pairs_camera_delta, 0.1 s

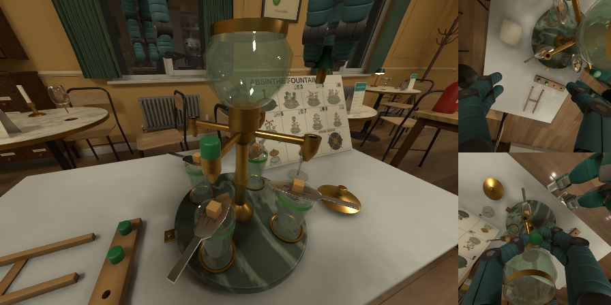R 95 -100 145, -2 88 48, -51 40 -76, 11, tips 0 -14 145, 12 14 146, -12 14 146. L -116 -160 234, 0 87 50, 58 41 -71, 104, tips 0 61 146, 12 -60 147, -12 -60 147. Base. Head 1 30. Camera 301, 0 -87 -50

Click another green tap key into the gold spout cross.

R: position x=+17 y=+18 z=+25 rotation rx=+0.0 ry=-3.8 rz=-2.2 grip=-11 thumb thumb_x=+0 thumb_y=+12 thumb_z=-5 index index_x=+0 index_y=-10 index_z=-4 middle middle_x=+0 middle_y=-11 middle_z=-4 | L: position x=+0 y=+0 z=+0 grip=+1 index index_x=+0 index_y=+0 index_z=+0 middle middle_x=+0 middle_y=-1 middle_z=+0 | base forward=+0 left=+0 turn_left=+0.0 | head pan=+0.2 tilt=+0.0
